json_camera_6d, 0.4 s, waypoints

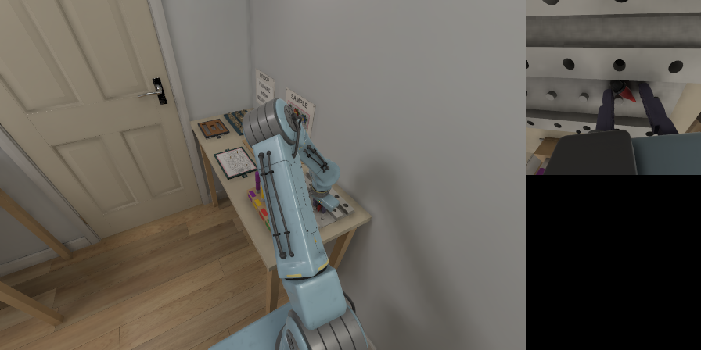R 210 114 871, 5 65 76, 63 57 -53, 33. Camera 663, 0 -75 -66
{"arm": {"position": [0.210, 0.114, 0.871], "rotation": [0.775, -0.506, 0.379, 0.630, 0.568, -0.530], "gripper": 0.033}}

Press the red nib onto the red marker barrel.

{"arm": {"position": [0.210, 0.114, 0.870], "rotation": [0.775, -0.506, 0.378, 0.629, 0.568, -0.530], "gripper": 0.010}}
